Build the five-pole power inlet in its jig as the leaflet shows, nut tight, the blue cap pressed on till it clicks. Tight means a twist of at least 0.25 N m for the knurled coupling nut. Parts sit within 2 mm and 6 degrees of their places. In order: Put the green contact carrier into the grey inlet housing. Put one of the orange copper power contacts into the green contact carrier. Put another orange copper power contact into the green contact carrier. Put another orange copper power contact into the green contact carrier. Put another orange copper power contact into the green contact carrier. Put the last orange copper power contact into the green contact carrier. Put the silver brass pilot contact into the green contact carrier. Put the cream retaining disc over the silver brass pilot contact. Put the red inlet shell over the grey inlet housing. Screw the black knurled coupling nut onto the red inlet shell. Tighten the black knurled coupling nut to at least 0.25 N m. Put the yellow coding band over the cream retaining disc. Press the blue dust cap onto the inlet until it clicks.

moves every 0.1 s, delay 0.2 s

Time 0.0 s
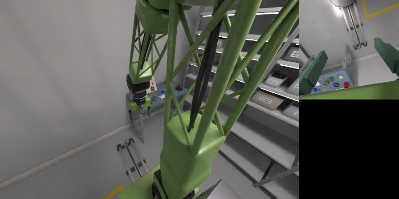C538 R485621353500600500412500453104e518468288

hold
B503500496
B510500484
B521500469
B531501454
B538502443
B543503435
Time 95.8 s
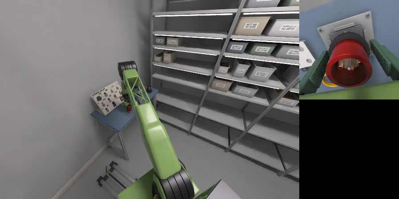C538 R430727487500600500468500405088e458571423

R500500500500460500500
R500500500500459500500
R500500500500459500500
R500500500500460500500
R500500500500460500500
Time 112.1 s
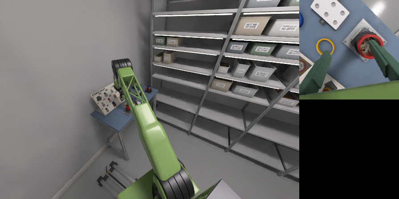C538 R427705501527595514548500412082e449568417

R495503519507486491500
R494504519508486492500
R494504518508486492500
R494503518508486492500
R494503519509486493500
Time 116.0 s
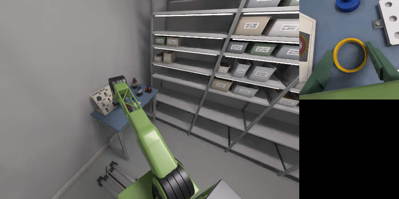C538 R418730525530569566591500459069e436596422

R506458484500495500500
R510464474500493500500
R512472466500491500500
R513478461500489500500
R514481459499488499500
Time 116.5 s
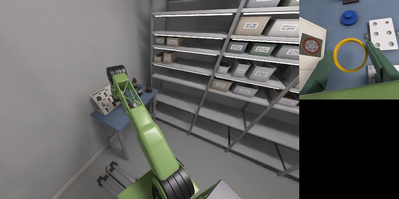C538 R422710514522569569595500469069e441571414

R514483459499488499500
R514489460499489500500
R513498463499490500500
R509510476500493500500
R504517491500497500500
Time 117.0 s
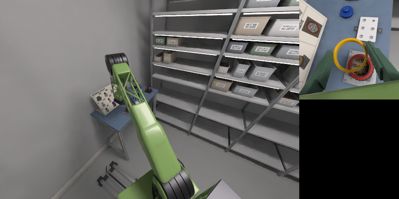C538 R429703492507569572600500490069e447553408

R501514499
hold
R500500499
hold
R500501500
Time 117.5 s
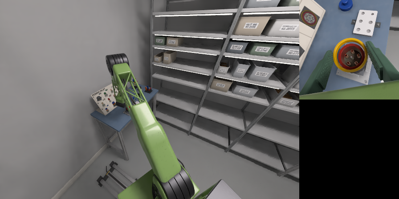C538 R430707490505569572600500493069e447556409

R500503500
R500507500
R500512500
R500516500
R500519500
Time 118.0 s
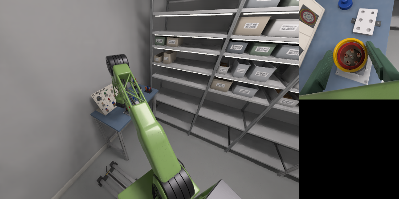C538 R430711490505569572600500493069e446558410

R500521500
R500518500
R500513500
R500507500
R500503500
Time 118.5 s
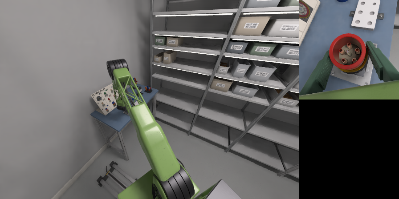C538 R430720490505569572600500493069e444566414

hold
hold
R500502500500500500512
hold
hold
hold
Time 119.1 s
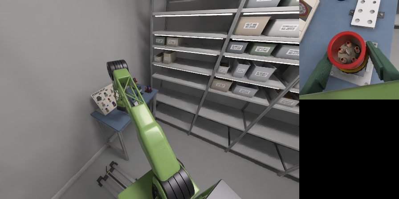C538 R430720490505569573600500493075e444567414

hold
hold
R500494500
R500488500
R500479500
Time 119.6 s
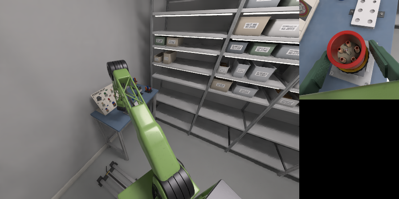C538 R430720489505569572600500493081e444566414

R500473500
R500474500
R500480500
R500488500
R501495500
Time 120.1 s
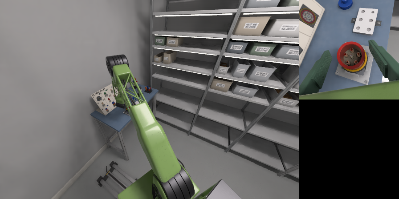C538 R430708490505569572600500493081e447556409

hold
hold
hold
R501503510
R502506523
R504511535
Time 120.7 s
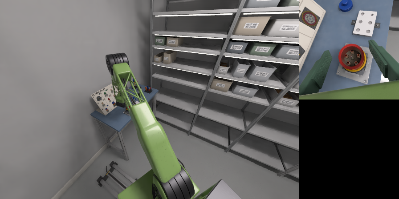C538 R430707492505569573600500493081e448556410

R504512541
R505513544
R506513546501499500461
R505512546
R505512546
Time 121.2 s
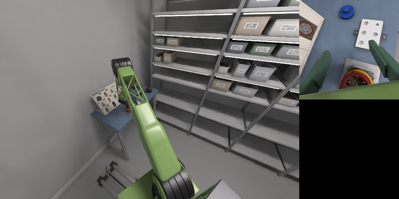C538 R432713511506569572600499493081e453568419

R505513546
R505513546
R505513546
R504513546
R505512546502500500500
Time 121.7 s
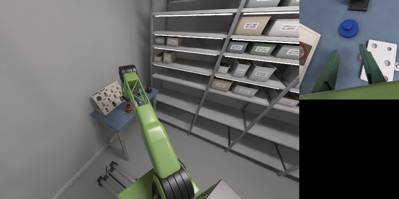C538 R435720536505569573600499493042e459585429

R505512543
R503509533
R502506523
R501502512
hold
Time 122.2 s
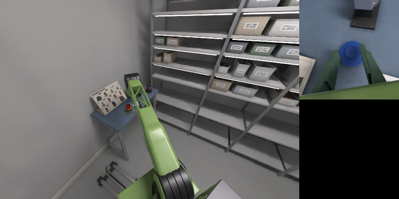C538 R437726559505568573600499493042e463601436

hold
hold
R500508500
R500515500
R499516500
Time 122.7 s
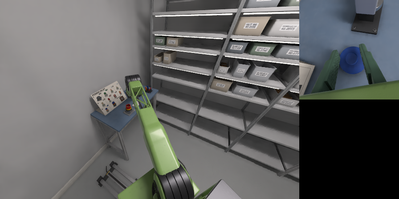C538 R437727560505567574600500493042e463603437

R500511500
R500506499
hold
R500501500
R500501500500500500460
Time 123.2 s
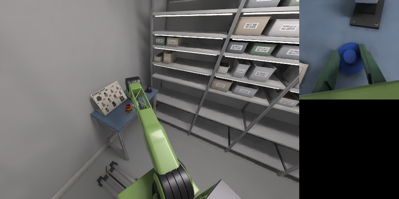C538 R437733559505567574600500493042e463607437

R500501500500500500460
hold
hold
hold
hold
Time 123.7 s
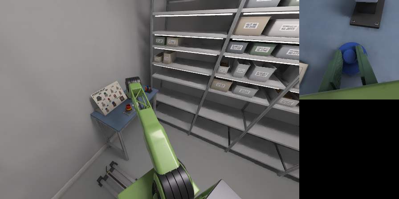C538 R437733559505567574600500493027e463608437

hold
hold
R500488498
R499477494
R498470481
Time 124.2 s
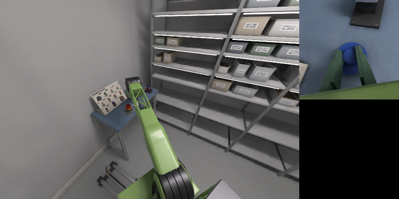C538 R437730559505567574600500493026e463606437

R497471470
R496474461
R495480456499500500500
R495483455
R495483455
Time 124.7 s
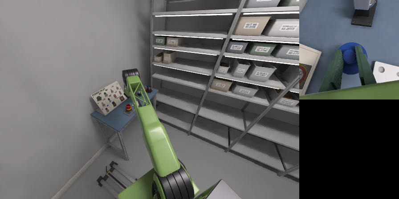C538 R435716540505567574600500494026e460584429

R495482454
R495482454
R495483455
R495483455
R495483455
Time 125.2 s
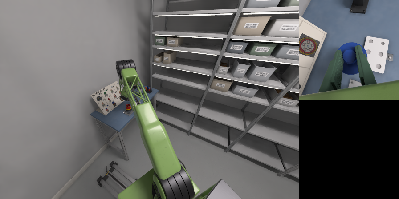C538 R433706515505567574600500494026e455565419

R495483455
R495490456
R495500460
R497511474
R499517489
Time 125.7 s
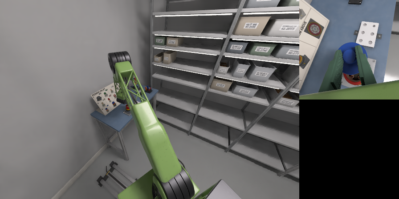C538 R430701493505567574600500494026e450552408

R500514497
hold
hold
hold
hold
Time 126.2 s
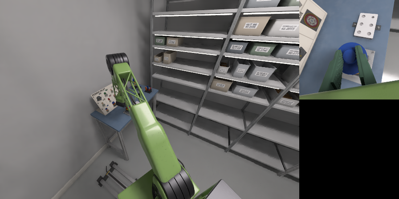C538 R430705491505568574600500493026e448555409

hold
R500504501
R500508501
R501510500
R501509500
R500505500
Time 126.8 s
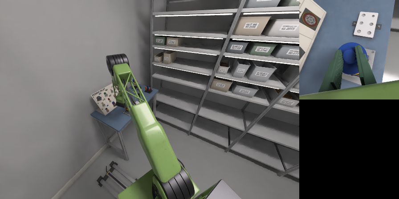C538 R430708491505568573600500493026e447557410

hold
hold
R500505500
R500508500
R500510501
R500512501
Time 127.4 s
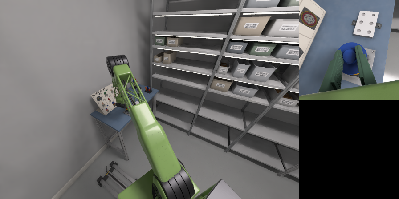C538 R430709491505567574600500493026e447558411

hold
hold
R500509501
R500505500
R500502500
R500499500
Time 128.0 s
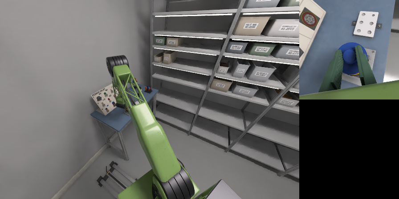C538 R430709491505567574600500493026e446559411

R500498500
hold
hold
hold
R500499500
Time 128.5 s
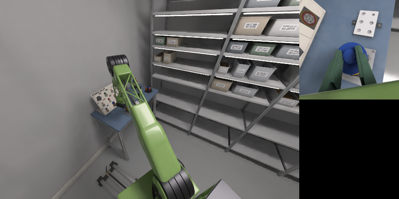C538 R430709491505568573600500493026e447558410

R500500500500500500515
hold
hold
hold
R500500500
R500490500
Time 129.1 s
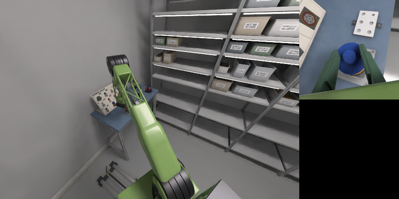C538 R430709491505568574600500493041e447558410

R500478498
R500468491
R499465484
R498461476
R498461471
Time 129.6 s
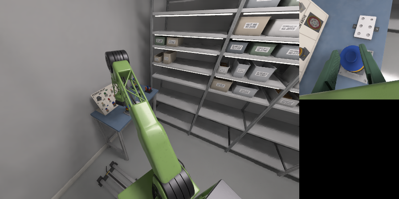C538 R430696488505568574600500493041e449547404

R497468474
R498478482
R500490492
R500497497
hold
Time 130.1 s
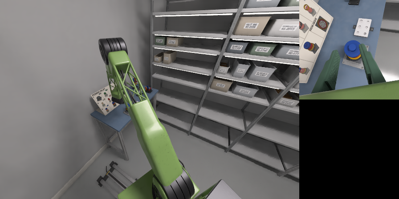C538 R429681476505567574600500493041e450532392

hold
hold
hold
hold
hold
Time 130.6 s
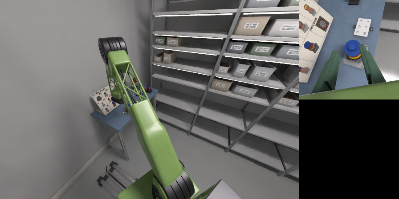C538 R429682476505568573600500493041e450532392

hold
hold
hold
hold
hold
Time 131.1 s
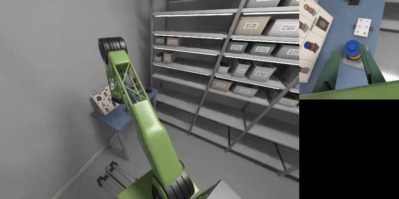C538 R429682476505568573600500493041e450532392

done
